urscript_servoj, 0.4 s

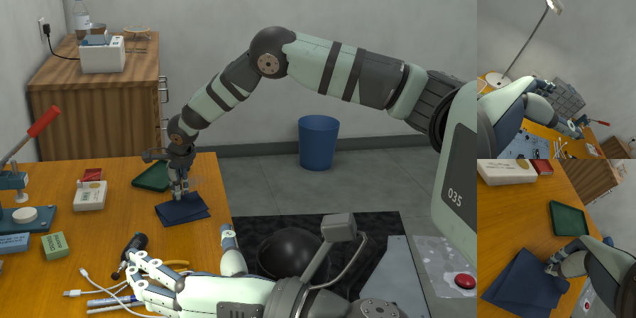R joints 111 20 -22 70 7 -26 54, 524 -525 28, -2 22 -98, 13 -97 -22, 1, tips 12 29 106, 18 42 105, 3 43 106, -10 38 102. L joints 138 47 13 128 -45 27 7, 523 110 334, 32 -95 3, -95 -32 4, 81, tips 13 10 103, 18 -89 104, 3 -89 105, -11 -90 102. Torso joints 655. Camera 527 520 628, -13 -89 -44, -99 14 0
servoj([1.9349, 0.3539, -0.3850, 1.2162, 0.1233, -0.4604, 0.9413]) # right
rq_move(251) # right
set_thumb([0.012, 0.029, 0.106]) # right
set_index([0.018, 0.042, 0.105]) # right
set_middle([0.003, 0.043, 0.106]) # right
set_ring([-0.010, 0.038, 0.102]) # right
servoj([2.4098, 0.8167, 0.2344, 2.2422, -0.7860, 0.4770, 0.1254]) # left
rq_move(0) # left
set_thumb([0.013, 0.010, 0.103]) # left
set_index([0.018, -0.089, 0.104]) # left
set_middle([0.003, -0.089, 0.105]) # left
set_ring([-0.011, -0.090, 0.102]) # left
set_torso([0.655])

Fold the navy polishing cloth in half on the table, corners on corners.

servoj([1.9147, 0.3652, -0.3822, 1.1892, 0.1193, -0.4643, 0.9395]) # right
rq_move(255) # right
set_thumb([0.013, 0.039, 0.103]) # right
set_index([0.018, 0.039, 0.104]) # right
set_middle([0.004, 0.041, 0.104]) # right
set_ring([-0.010, 0.039, 0.103]) # right
